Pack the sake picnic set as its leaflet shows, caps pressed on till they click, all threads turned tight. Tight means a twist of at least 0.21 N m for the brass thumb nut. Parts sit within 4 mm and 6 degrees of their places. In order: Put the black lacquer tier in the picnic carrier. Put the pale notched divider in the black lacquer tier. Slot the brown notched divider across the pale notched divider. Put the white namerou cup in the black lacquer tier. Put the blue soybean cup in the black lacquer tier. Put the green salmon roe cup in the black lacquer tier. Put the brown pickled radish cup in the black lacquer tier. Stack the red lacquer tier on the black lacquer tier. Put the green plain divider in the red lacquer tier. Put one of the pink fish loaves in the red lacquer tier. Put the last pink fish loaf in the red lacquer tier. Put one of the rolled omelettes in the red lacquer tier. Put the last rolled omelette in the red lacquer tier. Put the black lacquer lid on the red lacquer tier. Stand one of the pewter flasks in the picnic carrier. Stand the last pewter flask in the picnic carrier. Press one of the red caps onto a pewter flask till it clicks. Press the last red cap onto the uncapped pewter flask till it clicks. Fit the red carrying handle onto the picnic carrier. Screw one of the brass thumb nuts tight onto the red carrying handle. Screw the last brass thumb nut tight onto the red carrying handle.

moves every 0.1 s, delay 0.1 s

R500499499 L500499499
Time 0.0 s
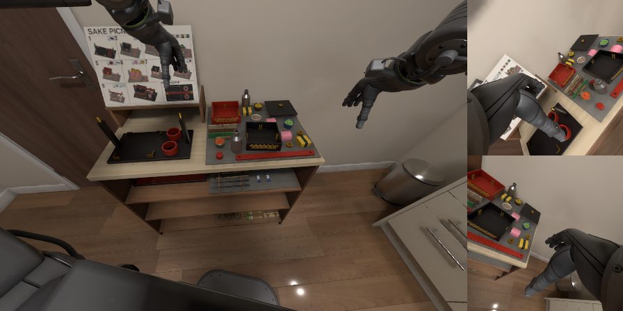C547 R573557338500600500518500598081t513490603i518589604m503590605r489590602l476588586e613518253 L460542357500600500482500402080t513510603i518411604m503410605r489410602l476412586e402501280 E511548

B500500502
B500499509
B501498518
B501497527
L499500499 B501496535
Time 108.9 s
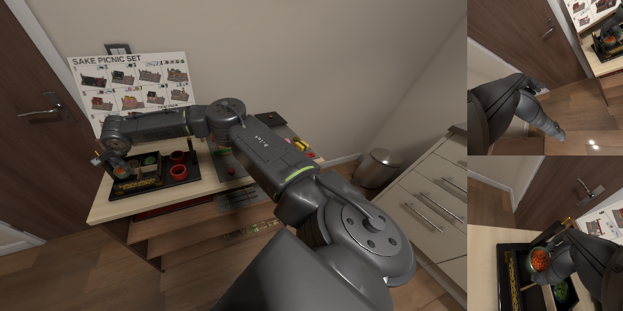C542 R398605346500600500411500545031t512510604i512569605m505538553r492535547l482534543e495553337 L372543243500600500568500426080t513510603i518411604m503410605r489410602l476412586e406519155 E458543

R501522501e497510499
R501523500
R501520500
R502513500
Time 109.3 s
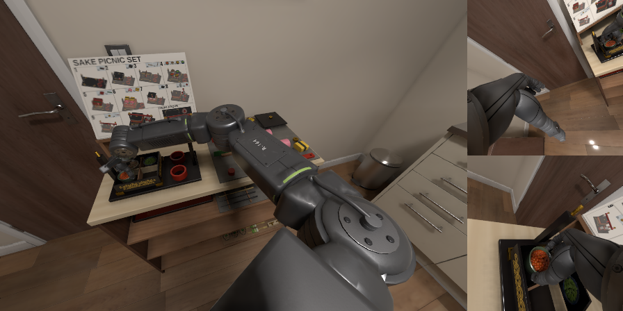C542 R398613346499600498411499545031t512510604i512569605m505538553r492535547l482534543e495556336 L372544243500600500568500426080t513510603i518411604m503410605r489410602l476412586e405519154 E458543

hold
hold
hold
R501500500499501500500t501512499i501488499r500501500l500501500
Rt500504500i500496500
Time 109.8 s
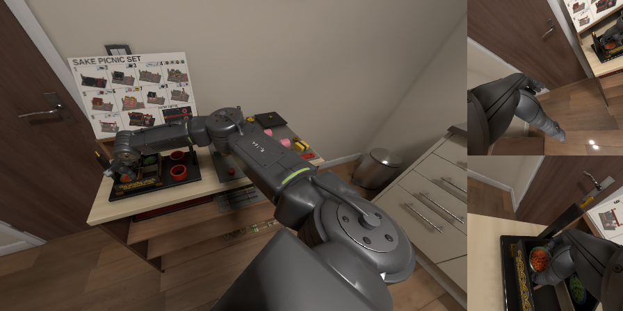C542 R398616346498600498411499545031t512510604i512569605m505538553r492535547l482534543e494558336 L372544243500600500568500426080t513510603i518411604m503410605r489410602l476412586e406519154 E458543

Rt500499500i500501500r500499500l500499500
R502499500500500500500t500499500i500501500r500499500l500499500
Rt500498500i500502500
Rt500498500i500502500
R501497499t500497500i500503500
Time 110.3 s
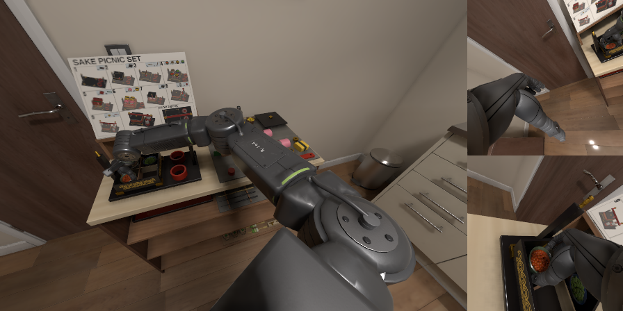C542 R398616346499600498411500545034t512507604i512571605m505538553r492535548l481534543e494558336 L372544243500600500568500426080t513510603i518411604m503410605r489410602l476412586e406519154 E458543

R501494499i500502500m500500501r500500501l501500501
R501483499m500499504l501500503
R502470500m500500505r500499505
R502457500t501500500m500500505r500499504l500499505
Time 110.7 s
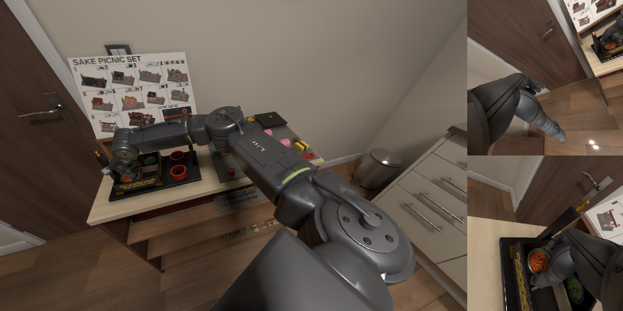C542 R398613346499600498411500545038t512505604i512574605m505537556r492535549l482534545e494557336 L372544243500600500568500426080t513510603i518411604m503410605r489410602l476412586e406519154 E458543

R502448500m500500505l500499503e502475500
R501444500m500499504r500500502l500499503e500472498
R501443499r500500502e500473497
R501448499e499477496
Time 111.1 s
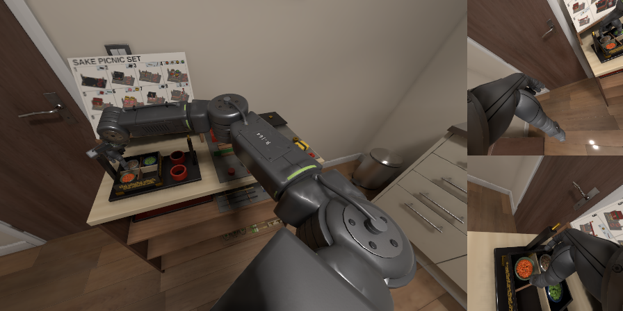C542 R398594346499600498411500545037t513505604i512574605m505536562r492534553l482533549e496547336 L372544243500600500568500426080t513510603i518411604m503410605r489410602l476412586e405519154 E458543

R502454499r500500502e498481496
R502464500e498485496
R502472500e498487496
R501483500
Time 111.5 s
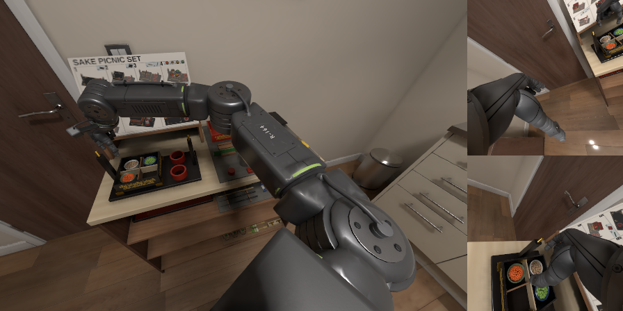C542 R398582346499600498411500545037t513505604i512574605m505536562r492534555l482533549e496542336 L372544243500600500568500426080t513510603i518411604m503410605r489410602l476412586e405519154 E458543

hold
hold
hold
hold
B504499504
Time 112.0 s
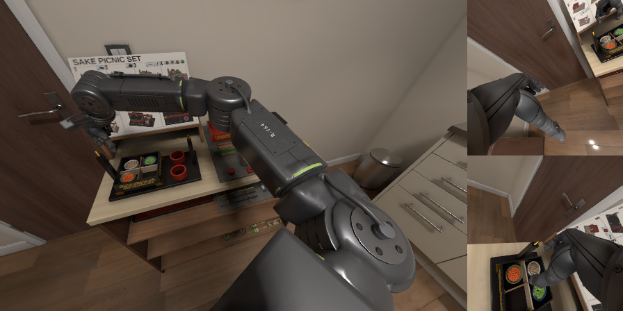C542 R398578346499600498411500545037t513505604i512574605m505536562r492534555l482533549e495540335 L372544243500600500568500426080t513510603i518411604m503410605r489410602l476412586e406519154 E458543

B514496515
B527493530
B537491542
B542490547
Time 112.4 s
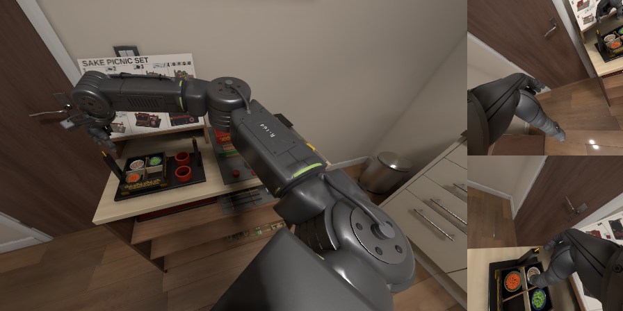C542 R398578347498600498411499545037t513505604i512574605m505536562r492534555l482533549e491540338 L371543243500600500568500427080t513510603i518411604m503410605r489410602l476412586e405519156 E458543

B540490544
B531492535
B517495520
hold
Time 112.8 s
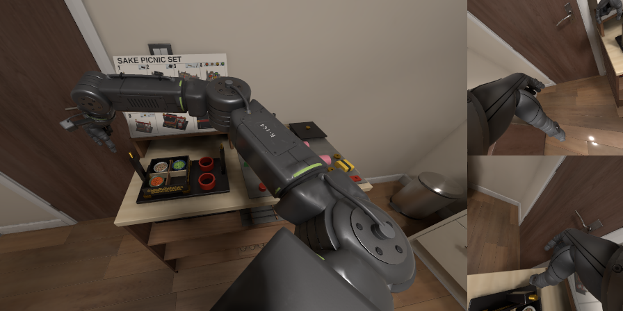C542 R398579346499600497411500545037t513505604i512574605m505536562r492534555l482533549e496539333 L372544242500600499568499426080t513510603i518411604m503410605r489410602l476412586e407519153 E458543

hold
hold
hold
hold
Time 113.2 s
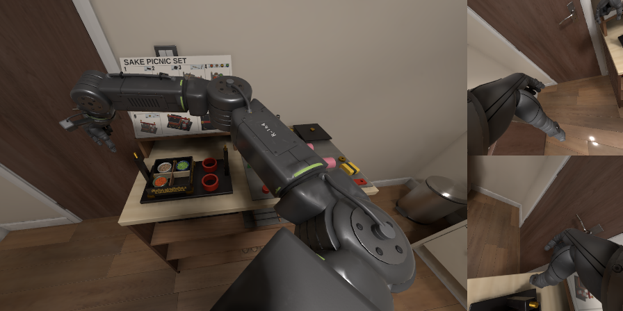C542 R398578346498600498411500545037t513505604i512574605m505536562r492534555l482533549e495540336 L372543242500600500568500426080t513510603i518411604m503410605r489410602l476412586e405519155 E458543

hold
hold
hold
hold
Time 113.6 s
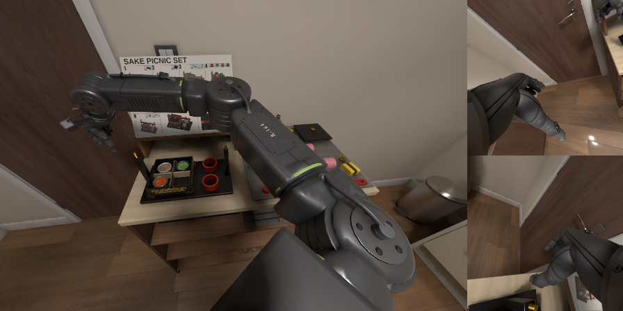C542 R398579346499600498411500545037t513505604i512574605m505536562r492534555l482533549e496540335 L372544242500600500568500426080t513510603i518411604m503410605r489410602l476412586e406519154 E458543

hold
R504500501t500499500i500501500
R517498505500503500500t500497500i500503500
R533498510500506500500
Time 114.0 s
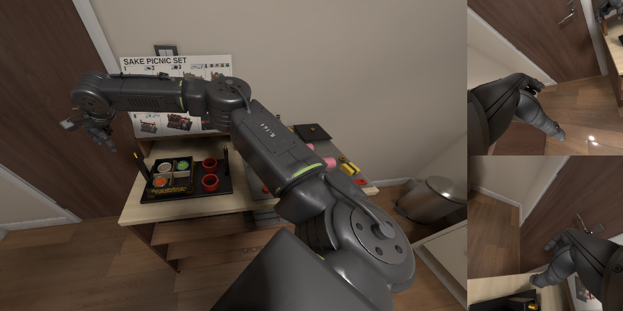C542 R398579346499600498411500545037t513505604i512574605m505536562r492534555l482533549e496540335 L372544243500600500568500426080t513510603i518411604m503410605r489410602l476412586e406519154 E458543

R549500516500510500500
R559503519500512500500
R565504521500513500500e556497518
R566506521500513499500e558498514
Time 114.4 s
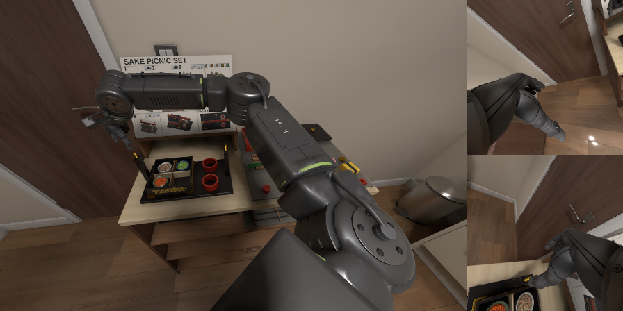C542 R411579351498600498416499554041t513502604i512576605m505536562r492534555l482533549e508539341 L372544243500600500568500426080t513510603i518411604m503410605r489410602l476412586e406519154 E458543

R567506521499512499500e558499510
R566506521499511499500
R567506521499510499500
R567506521500510499500
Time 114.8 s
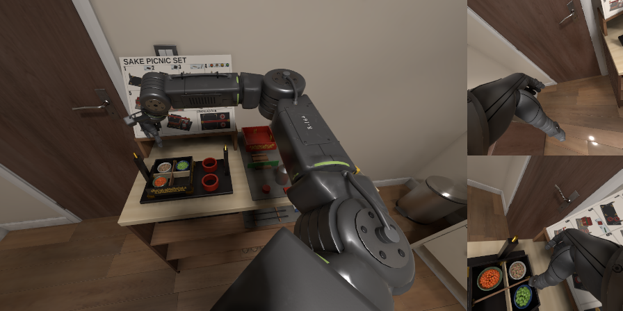C542 R433581358498600499424499565041t513502604i512576605m505536562r492534555l482533549e528538345 L371543243500600500568500426080t513510603i518411604m503410605r489410602l476412586e405519154 E458543

R567506522500510499500
R567506522500510499500
R566505522500510499500e554511490
R566505522499510499500e554510486
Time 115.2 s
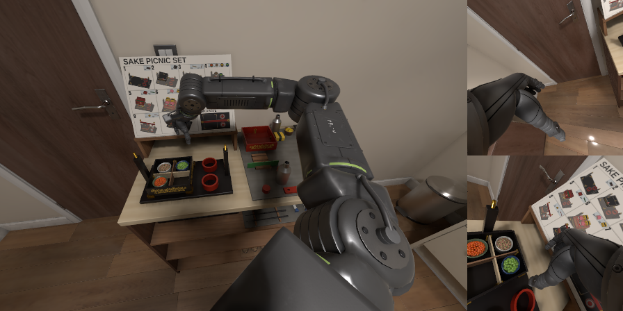C542 R458583367498600499433499575041t513502604i512576605m505536562r492534555l482533549e553543344 L371543243500600500568500426080t513510603i518411604m503410605r489410602l476412586e405519154 E458543

R566504523500509499500
R566504523500509499500
R566504524500510499500
R565504524500510499500
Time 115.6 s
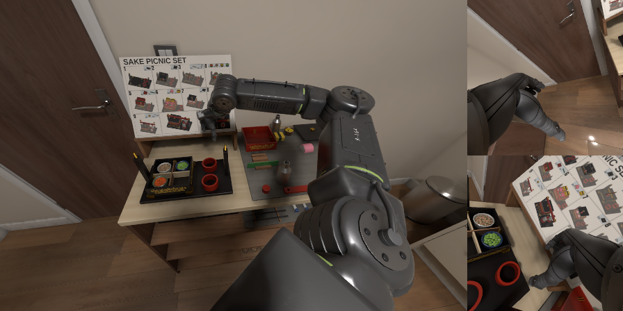C542 R477585373498600499441499580041t513502604i512576605m505536562r492534555l482533549e566547339 L371543243500600500568500426080t513510603i518411604m503410605r489410602l476412586e405519155 E458543

R565504525500510499500
R564504525500510499500
R564504526500510499500
R563505526500510499500
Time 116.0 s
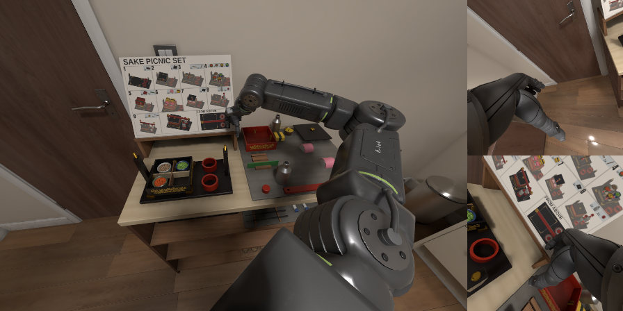C542 R499586382498600499450500587041t513502604i512576605m505536562r492534555l482533549e580552332 L371543243500600500568500426080t513510603i518411604m503410605r489410602l476412586e405519155 E458543

R562505528500511499500
R562505529500511499500
R561506530500512499500
R561507531501512500500
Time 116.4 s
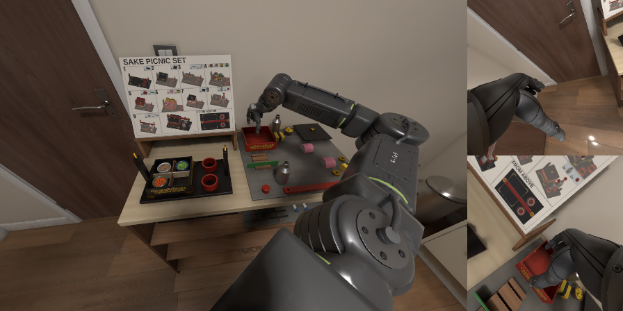C542 R520588392499600499461501592041t513502604i512576605m505536562r492534555l482533549e588556325 L371543243500600500568500426080t513510603i518411604m503410605r489410602l476412586e405519155 E458543

R560508532501512500500
R559509534501512499500e503505496
R557510536501513499500
R555512538501514499500
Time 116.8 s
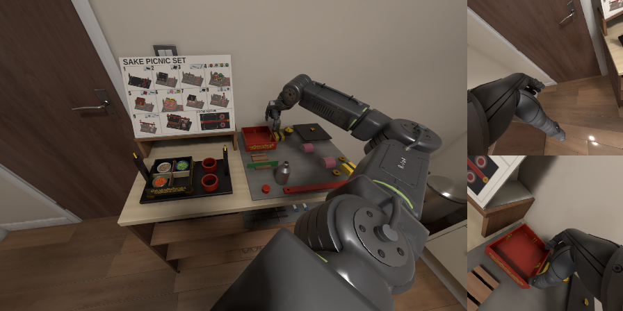C542 R540591403499600499474501597041t513502604i512576605m505536562r492534555l482533549e591557321 L371543243500600500568500426080t513510603i518411604m503410605r489410602l476412586e405519155 E458543

R552515540501515499500
R550518541501516499500
R547522542501517499500
R543525543501518499500e471492527
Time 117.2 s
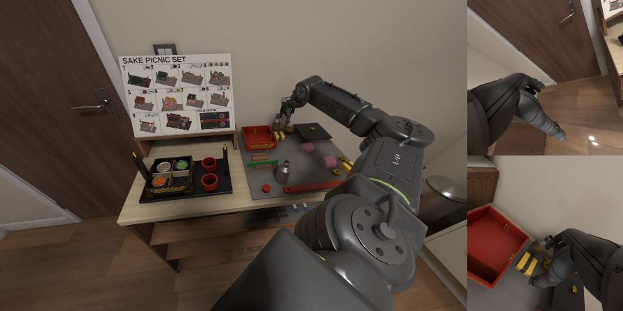C542 R558595417499600499491501600041t513502604i512576605m505536562r492534555l482533549e588556324 L371542243500600500568500426080t513510603i518411604m503410605r489410602l476412586e405518155 E458543

R536529539501516499500e465492529 Le500497499
R528530533501512498500
R518528522502508498500
R509524512
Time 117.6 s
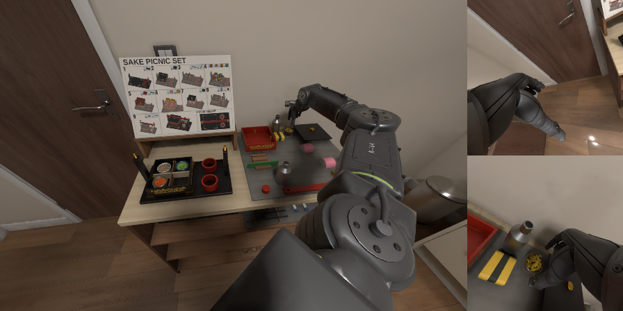C542 R571606430499600498509502600041t513502604i512576605m505536562r492534555l482533549e577555333 L371544243500600500568500426080t513510603i518411604m503410605r489410602l476412586e405519154 E458543

R502517504
R500508501
hold
hold
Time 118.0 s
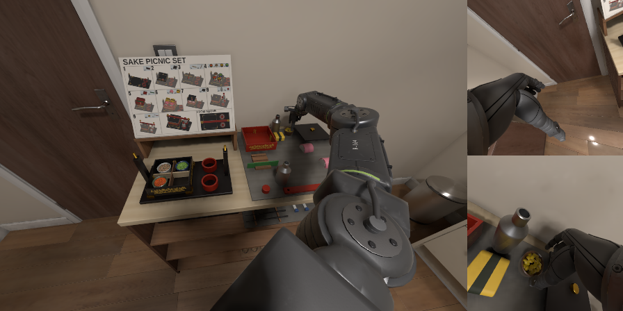C542 R574613433500600500512500599041t513502604i512576605m505536562r492534555l482533549e573557336 L371543243500600500568500426080t513510603i518411604m503410605r489410602l476412586e405519154 E458543

hold
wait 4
R498499498
hold
hold
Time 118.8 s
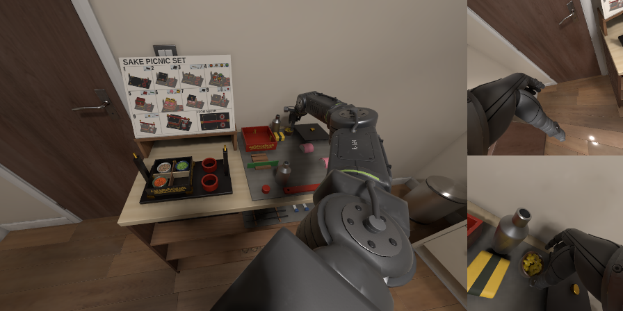C542 R573613433500600500512500599041t513502604i512576605m505536562r492534555l482533549e573557336 L371543243500600500568500426080t513510603i518411604m503410605r489410602l476412586e405519154 E458543

hold
R499506498
R499514497
R499518497
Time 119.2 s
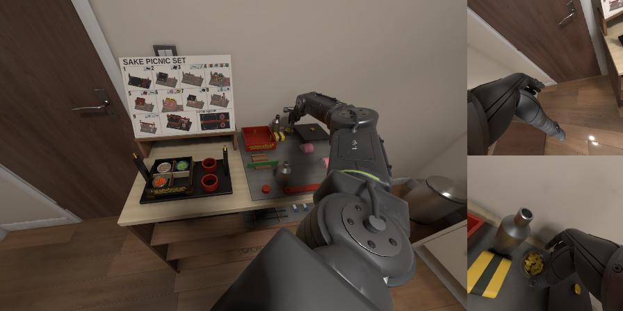C542 R573615433500600500512500599041t513502604i512576605m505536562r492534555l482533549e573557336 L371543243500600500568500426080t513510603i518411604m503410605r489410602l476412586e405519155 E458543

R500517498
R500511499
hold
hold
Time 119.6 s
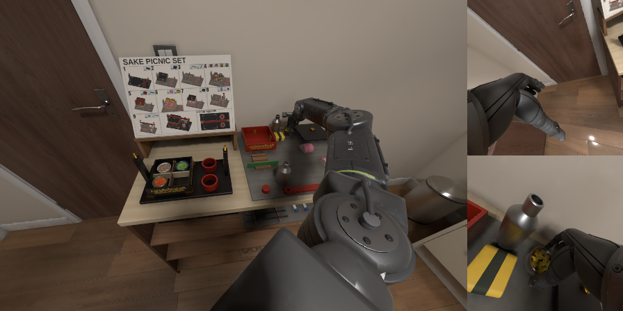C542 R573620433500600500513500599041t513502604i512576605m505536562r492534555l482533549e572559337 L371543243500600500568500426080t513510603i518411604m503410605r489410602l476412586e405519154 E458543

Rt500503500i500498500
Rt500505500i500496500
Rt500505500i500495500
Rt500504500i500495500
Rt500504500i500495500
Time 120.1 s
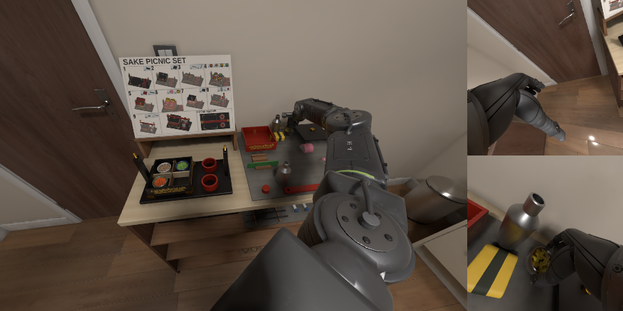C542 R573620433500600500512500599034t513507604i512572605m505536562r492534555l482533549e571559337 L371543243500600500568500426080t513510603i518411604m503410605r489410602l476412586e405519154 E458543

Ri500495500
Rt500499500i501500500
Rt501505500i501494500
Rt501511499i501489499m500500498r500500498l501501498
Rt501516498i501485498m500500497
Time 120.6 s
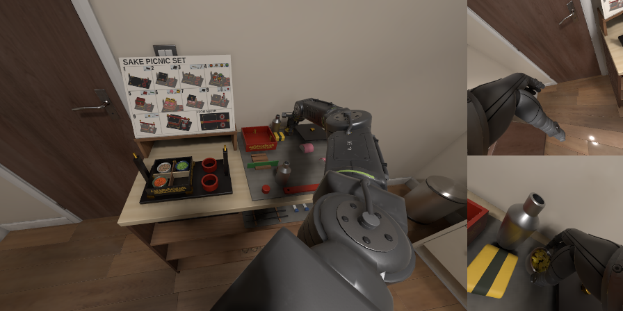C542 R573620433500600500512500599032t513508604i513569605m505536562r492534555l482533549e571559337 L371543243500600500568500426080t513510603i518411604m503410605r489410602l476412586e405519154 E458543

R500496498r500500497
R501483493500498500500t500517498i501484498m500500497l500500498
R500468487500495500500r500500498
R495454478501490500500t501516498m500500497r500500498l500500498
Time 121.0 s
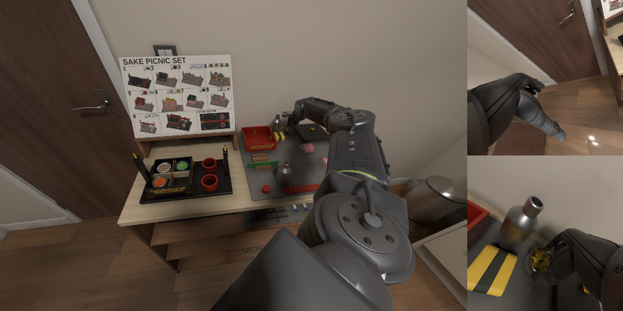C542 R573618432500600500511500599030t513510604i512569605m505536558r492534552l482533547e573558336 L371544243500600500568500426080t513510603i518411604m503410605r489410602l476412586e405519154 E458543

R488448470501486501500r500500498l500500498
R477449464500484501500
R467453462500484500500m500500498r500500498l500501498
R458460463499486500500
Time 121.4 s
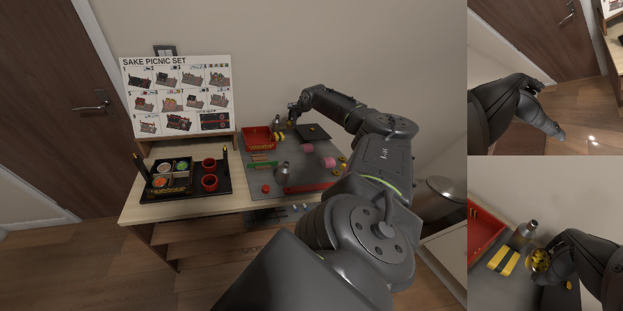C542 R568601423500600501496499600030t513510604i512569605m505536556r492534550l482533545e585556327 L371543243500600500568500426080t513510603i518411604m503410605r489410602l476412586e405519155 E458543

R451466464499487500500
R446473465499488500500m500501498r500501499l500501499
R443478466499488500500
R441483467499489501500
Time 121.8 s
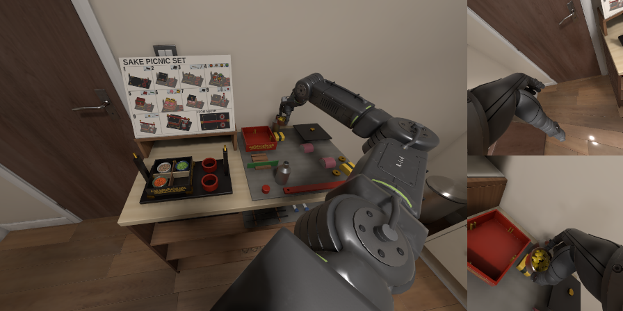C542 R552591411501600501481499598031t513510604i512568605m505537554r492534548l482535543e590557322 L371544243500600500568500426080t513510603i518411604m503410605r489410602l476412586e405519155 E458543

R439487468499490501500
R438491469499490501500r499501499
R437493469499490501500
R437496470499491501500
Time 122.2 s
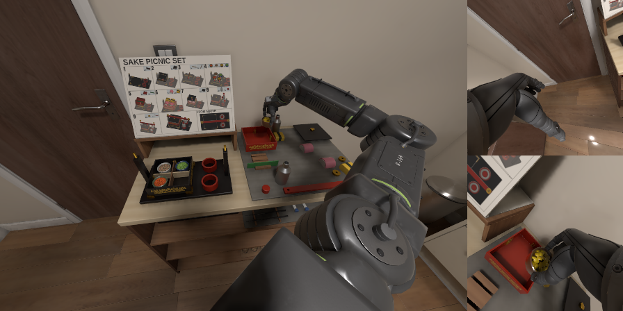C542 R531586401500600501470499595031t513510604i512568605m505537553r492535548l482535543e589556323 L371544243500600500568500426080t513510603i518411604m503410605r489410602l476412586e405519155 E458543

R436497470500491500500
R436499471500491500500
R437500470499491500500e475489520 Le500500500
R438501471499491501500
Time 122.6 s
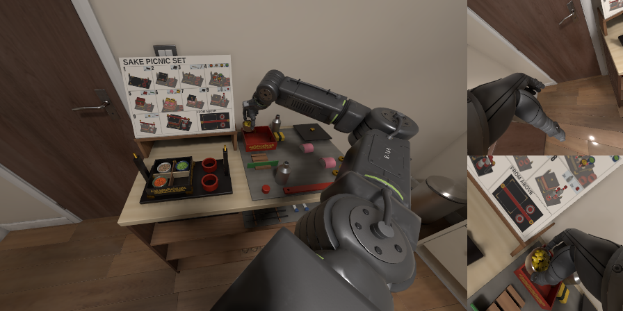C542 R510586391501600501461500592031t513510604i512568605m505537553r491535547l482535543e584554329 L371544243500600500568500426080t513510603i518411604m503410605r489410602l476412586e405519155 E458543

R439501471500491501500
R439503470500491501500
R439505469500491500500
R439505468500491500500
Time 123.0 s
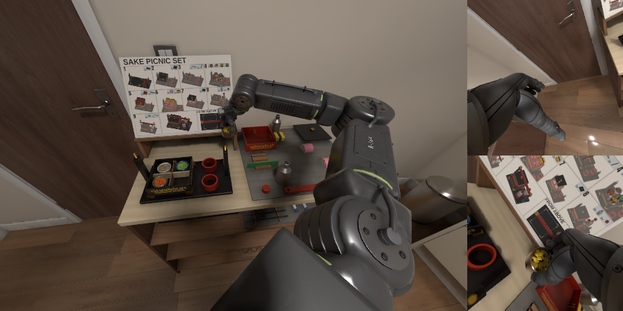C542 R489587381500600500451500587031t513510604i512568605m505537553r491535547l482535543e574550335 L371544243500600500568500426080t513510603i518411604m503410605r489410602l476412586e405519155 E458543

R440506467500491500500e459487518
R441507465500490501500
R443507463500489501500
R446508459499488501500
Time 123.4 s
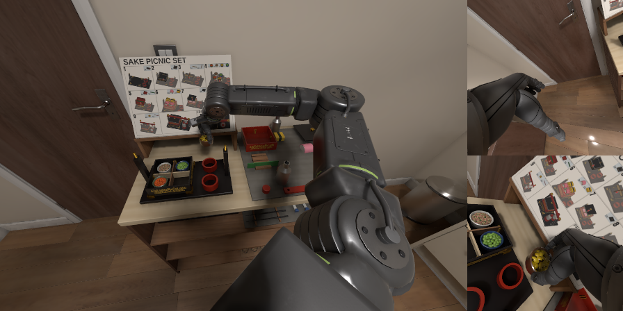C542 R469589370501600501442500581031t513510604i512568605m505537553r491535547l482535543e560546342 L371544243500600500568500426080t513510603i518411604m503410605r489410602l476412586e405519154 E458543

R449509457499487501500
R456511452500484501500e463499507
R464514450500482501500e469500505
R478519454500484500500e478503503
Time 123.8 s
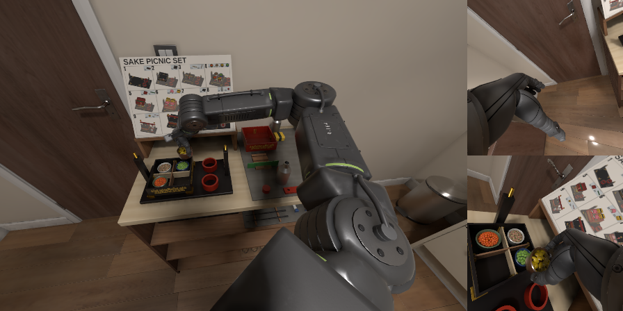C542 R452593356500600500430500571031t513510604i512568605m505537553r491535547l482535543e546545345 L371544243500600500568500426080t513510603i518411604m503410605r489410602l476412586e406519154 E458543

R490525462500488500500e487506502
R498527476500493500500e495511502
R501526488499496501500e499513502
R502518496e499509501
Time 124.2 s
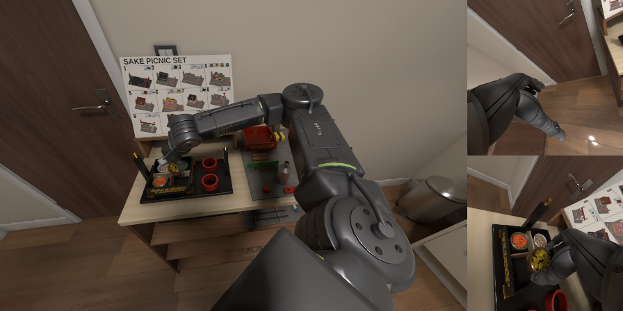C542 R447601344500600501421500561031t513510604i512568605m505537553r491535547l482535543e540546346 L371543243500600500568500426080t513510603i518411604m503410605r489410602l476412586e406519155 E458543

hold
R502503499500500500500
hold
R501499499
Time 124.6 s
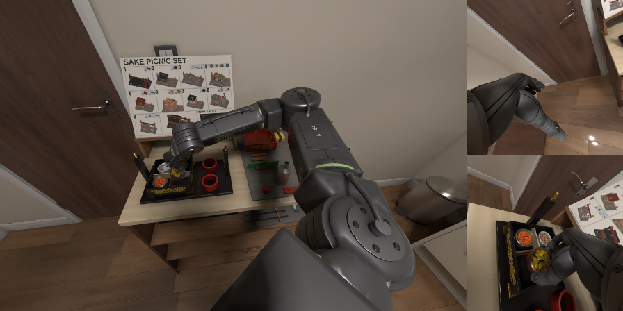C542 R448605343500600500420500560031t513510604i512568605m505537553r491535547l482535543e540549347 L371544243500600500568500426080t513510603i518411604m503410605r489410602l476412586e405519154 E458543

hold
hold
hold
R501499500
R502499501
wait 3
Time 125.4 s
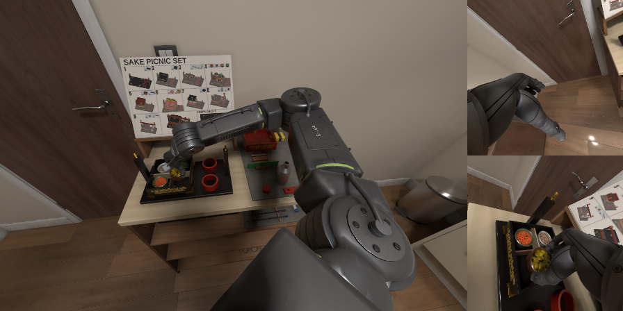C542 R448605344500600500420500560031t513510604i512568605m505537553r491535547l482535543e540549347 L371544243500600500568500426080t513510603i518411604m503410605r489410602l476412586e405519154 E458543

R501507499
R501515499
R501522499
R501523500
